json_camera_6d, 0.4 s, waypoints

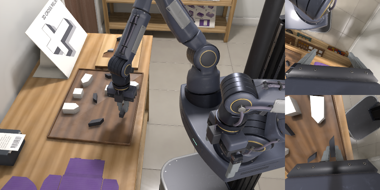R -81 56 1183, 1 72 69, 95 20 -23, 16. L 206 158 749, 1 72 69, 26 66 -70, 110. Base. Camera 930, -1 -72 -69
{"right": {"position": [-0.081, 0.056, 1.183], "rotation": [0.304, -0.662, 0.685, 0.953, 0.202, -0.227], "gripper": 0.016}, "left": {"position": [0.206, 0.158, 0.749], "rotation": [0.966, -0.188, 0.177, 0.258, 0.665, -0.701], "gripper": 0.110}, "base": [0.000, 0.000, 0.000]}

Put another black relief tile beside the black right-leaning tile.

{"right": {"position": [-0.089, -0.059, 1.290], "rotation": [0.247, -0.670, 0.700, 0.969, 0.161, -0.188], "gripper": 0.009}, "left": {"position": [0.206, 0.157, 0.749], "rotation": [0.966, -0.188, 0.178, 0.258, 0.664, -0.702], "gripper": 0.110}, "base": [0.000, 0.000, 0.000]}
